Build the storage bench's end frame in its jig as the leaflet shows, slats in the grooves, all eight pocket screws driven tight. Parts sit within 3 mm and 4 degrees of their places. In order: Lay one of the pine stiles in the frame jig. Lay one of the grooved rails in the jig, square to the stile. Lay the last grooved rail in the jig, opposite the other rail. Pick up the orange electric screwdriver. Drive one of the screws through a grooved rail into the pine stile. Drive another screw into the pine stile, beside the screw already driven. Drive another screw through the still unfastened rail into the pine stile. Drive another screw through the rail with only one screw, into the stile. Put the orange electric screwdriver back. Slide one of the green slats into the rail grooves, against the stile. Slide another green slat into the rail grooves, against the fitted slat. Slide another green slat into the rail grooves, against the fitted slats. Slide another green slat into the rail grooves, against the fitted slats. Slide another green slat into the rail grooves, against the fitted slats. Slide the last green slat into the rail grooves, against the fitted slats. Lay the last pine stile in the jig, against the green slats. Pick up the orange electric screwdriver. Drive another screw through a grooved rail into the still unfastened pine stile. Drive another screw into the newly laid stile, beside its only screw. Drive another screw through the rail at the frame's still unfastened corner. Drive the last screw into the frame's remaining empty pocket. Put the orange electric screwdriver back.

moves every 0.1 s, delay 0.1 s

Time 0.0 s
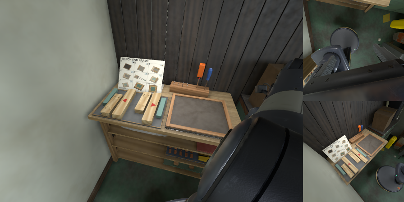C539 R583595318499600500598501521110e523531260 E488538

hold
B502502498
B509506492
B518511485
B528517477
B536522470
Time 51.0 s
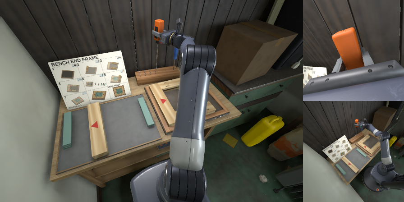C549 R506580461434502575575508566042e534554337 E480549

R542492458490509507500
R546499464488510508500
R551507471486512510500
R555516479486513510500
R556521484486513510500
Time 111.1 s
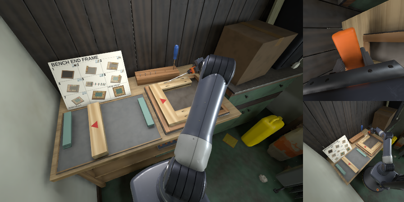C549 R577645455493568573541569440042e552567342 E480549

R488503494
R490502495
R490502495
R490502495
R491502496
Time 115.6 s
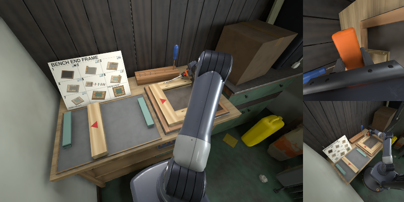C549 R566648451493567573541569440042e547562341 E480549

R491503496
hold
R490503497
hold
hold
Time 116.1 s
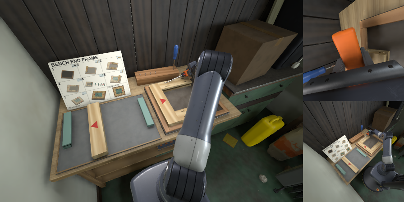C549 R566648451493567574541569440042e547562341 E480549

R491504496
R491504496
hold
R490504496
hold
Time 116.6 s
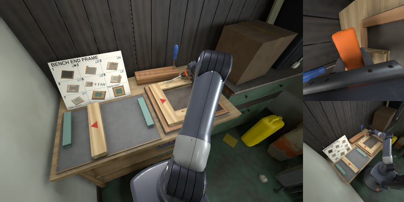C549 R566648450493567574541569441042e547562341 E480549

hold
hold
R490504496
hold
hold
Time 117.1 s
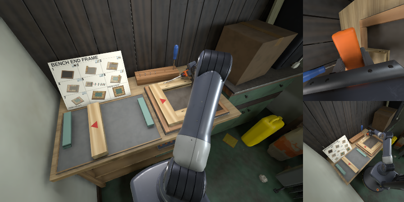C549 R565648450493567574541569441042e546562340 E480549

R490504496
hold
R490504496
hold
R490505496
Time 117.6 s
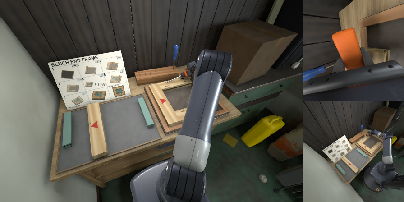C549 R565648450493567574541569441042e546562340 E480549

hold
hold
R490504496
R490504496
hold
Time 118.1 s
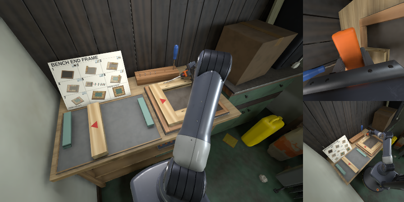C549 R565648450493567574541569441042e546561340 E480549

R489504496
hold
hold
hold
hold
